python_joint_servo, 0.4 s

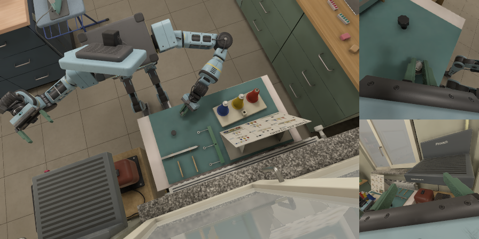R joints 41 65 53 121 -78 70 0, 418 -440 1218, 88 47 -7, 47 -88 -2, 110. L joints 88 74 -75 127 -86 40 -31, 434 202 807, 23 -67 -70, -95 -31 -1, 16. Torso joints 335. Base. Camera 858 123 2037, -30 4 -95, 35 94 -7
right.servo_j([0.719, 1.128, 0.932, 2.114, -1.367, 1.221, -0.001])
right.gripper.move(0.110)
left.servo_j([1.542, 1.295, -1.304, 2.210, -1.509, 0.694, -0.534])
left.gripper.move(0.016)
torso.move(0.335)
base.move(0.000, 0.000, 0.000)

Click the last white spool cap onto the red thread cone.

left.servo_j([1.646, 1.456, -1.172, 2.294, -1.417, 0.787, -0.363])
left.gripper.move(0.000)
